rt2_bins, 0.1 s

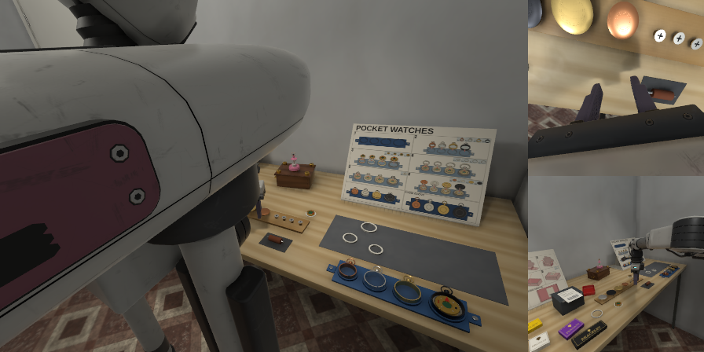R 534 153 63, 0 -1 -100, 40 -91 1, 45. Base. Camera 6 -291 548, 73 51 -45, 52 -84 -11

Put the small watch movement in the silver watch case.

0 127 151 128 128 128 128 151 128 128 128
